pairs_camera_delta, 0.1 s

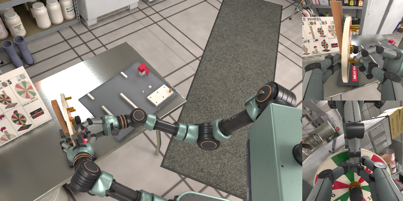R -272 124 959, -91 21 -36, -4 -90 -43, 0, tips 0 -8 145, 12 12 147, -12 -2 142. L -280 134 936, -36 -40 85, 93 -26 27, 52, tips 0 35 146, 12 -34 147, -12 -34 146. Base. Camera 1127, 8 -58 -81

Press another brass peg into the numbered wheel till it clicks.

R: position x=+0 y=+0 z=+0 thumb thumb_x=+0 thumb_y=+17 thumb_z=-9 index index_x=+0 index_y=-26 index_z=-14 middle middle_x=+0 middle_y=-7 middle_z=-4 | L: position x=-3 y=-2 z=+5 rotation rx=+0.0 ry=+0.0 rz=-0.1 grip=+1 thumb thumb_x=+0 thumb_y=+0 thumb_z=+0 index index_x=+0 index_y=+0 index_z=+0 middle middle_x=+0 middle_y=+0 middle_z=+0
